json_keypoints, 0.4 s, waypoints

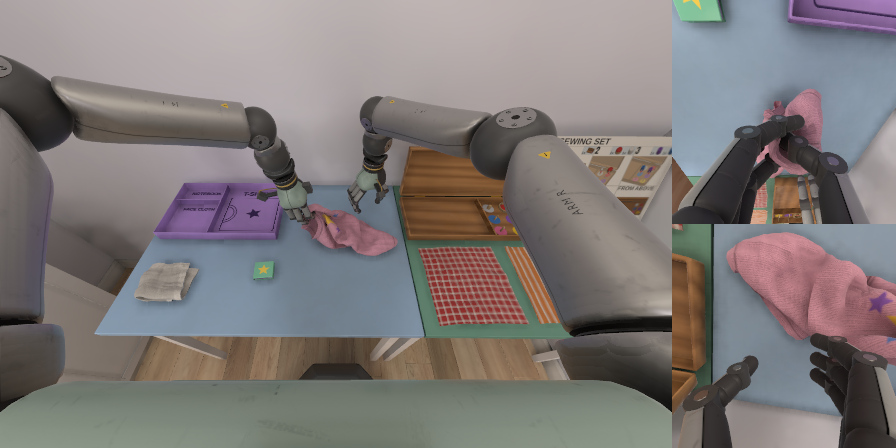R 664 -107 885, 0 0 -100, -29 96 0, 59, tips 0 -39 145, 23 38 147, 0 38 146, -23 38 147. L 576 92 919, 7 -21 -98, 100 0 7, 0, tips 0 2 143, 23 12 140, 0 -14 150, -23 7 142. Base. Head 0 52. Camera 132 0 1443, 62 0 -79, 0 -100 0
{"right": {"points": [663.6, -107.6, 1005.1, 675.4, -145.1, 885.0, 652.1, -69.4, 885.2], "thumb": [0.0, -39.2, 144.9], "index": [23.0, 38.1, 146.7], "middle": [0.0, 37.8, 146.4], "ring": [-23.0, 37.7, 146.7]}, "left": {"points": [567.1, 117.2, 1036.6, 585.7, 92.5, 920.2, 565.8, 92.5, 918.8], "thumb": [0.0, 2.0, 143.3], "index": [23.0, 12.0, 140.5], "middle": [0.0, -13.6, 150.0], "ring": [-23.0, 7.1, 142.1]}, "base": [0.0, 0.0, 0.000], "head": [-0.001, 0.901]}

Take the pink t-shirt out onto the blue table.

{"right": {"points": [666.7, -85.6, 983.4, 659.1, -124.8, 863.3, 673.7, -46.2, 863.4], "thumb": [0.0, -39.6, 144.9], "index": [23.0, 38.4, 146.7], "middle": [0.0, 37.8, 146.7], "ring": [-23.0, 37.8, 146.5]}, "left": {"points": [566.9, 117.1, 1036.7, 585.6, 92.3, 920.3, 565.6, 92.3, 918.8], "thumb": [0.0, -19.0, 129.4], "index": [23.0, 11.4, 140.2], "middle": [0.0, 10.7, 139.2], "ring": [-23.0, 10.9, 139.8]}}
